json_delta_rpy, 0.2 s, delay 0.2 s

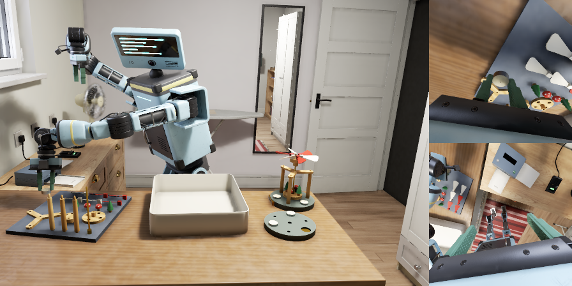R 412 -132 490, 0 0 -100, 0 -100 0, 110. L 649 162 88, 14 27 -95, -90 44 -1, 33. Base. Camera 864 1630 666, -56 -78 -27, -82 58 3

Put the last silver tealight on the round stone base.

{"left": {"position": {"x": -33.0, "y": 32.3, "z": 15.3}, "rotation": {"roll": 0.4, "pitch": -0.1, "yaw": 1.1}, "grip": 0.27}}
